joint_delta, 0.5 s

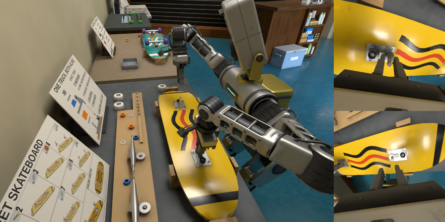R joints 135 52 -97 120 133 -87 70, 306 -134 208, 0 26 -97, -1 -97 -26, 31. L joints 136 70 -117 130 -60 81 -124, 308 210 107, 0 -26 -97, -1 -97 26, 24. Torso joints 272. Base. Camera 518 749 645, -14 -82 -56, -99 17 -1

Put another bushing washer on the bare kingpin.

L490500497507488488503476 B500500500
